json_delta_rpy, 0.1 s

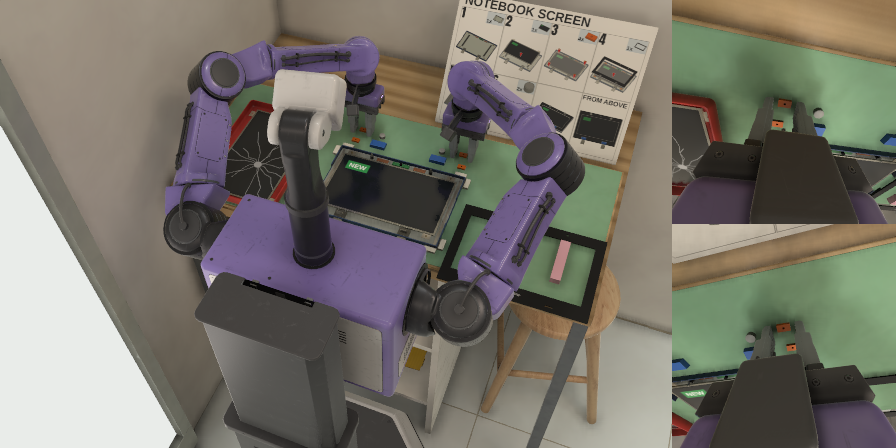R 586 -107 26, -1 0 -100, 0 -100 0, 30. L 586 136 27, 0 0 -100, -1 -100 0, 30. Base. Camera -562 -357 1228, 56 28 -78, 39 -92 -6

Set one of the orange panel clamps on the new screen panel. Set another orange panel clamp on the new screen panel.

{}
